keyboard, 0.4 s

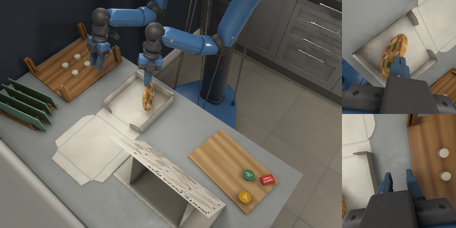R -351 963 926, -25 92 -31, -78 0 63, 32. L -113 942 802, -19 93 -31, -97 -23 -8, 1. Base. Camera 1109, -1 83 56, 100 1 0

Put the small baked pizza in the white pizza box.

L> a45 f48 s5 i5 l4 x1
